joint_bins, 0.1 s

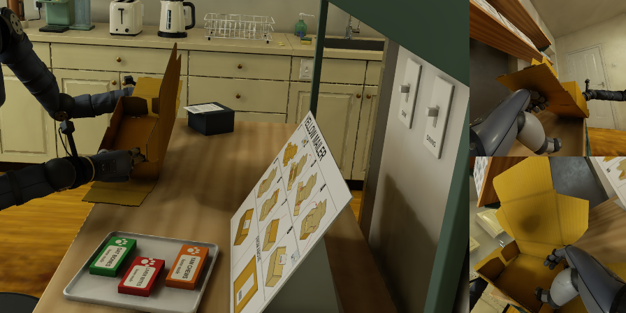R joints 5 38 -22 113 92 -29 24, 479 -77 930, -3 97 -22, 100 5 8, 44, tips 19 18 124, 23 77 125, 6 78 125, -10 41 65, -22 39 58. L joints 19 28 4 81 116 -88 -47, 493 212 945, -16 -85 -50, -49 51 -71, 66, tips 15 -6 124, 21 -87 125, 4 -87 125, -12 -88 122, -28 -90 109. Torso joints 677. Base. Camera 752 -1356 1425, 1 94 -35, 100 1 5

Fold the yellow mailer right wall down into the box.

128 128 128 129 127 128 129 120 128 128 128 128 128 128 128 128 128 128 128 128 128 128 128 128 128 128 128 128 128 128 176 128 128 128 128 128 128 128 128 128 128 128 128 128 128 128 128 128 128 128
